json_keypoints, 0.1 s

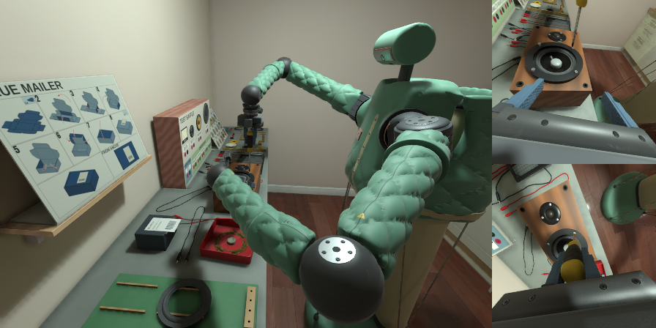R 621 -82 1108, 1 0 -100, -99 17 -1, 29. L 640 103 984, -18 -83 -53, -98 22 0, 110. Base. Camera 495 952 1443, 13 -91 -40, -99 -14 1
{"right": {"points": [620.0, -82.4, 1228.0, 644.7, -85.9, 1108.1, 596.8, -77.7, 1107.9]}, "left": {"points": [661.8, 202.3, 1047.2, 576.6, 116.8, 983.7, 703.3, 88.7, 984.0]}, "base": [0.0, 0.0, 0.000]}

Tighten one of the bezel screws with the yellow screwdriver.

{"right": {"points": [620.6, -82.6, 1228.3, 639.6, -76.3, 1108.4, 602.3, -87.6, 1108.3]}, "left": {"points": [661.9, 202.3, 1047.3, 576.6, 116.8, 983.9, 703.5, 88.6, 984.3]}}
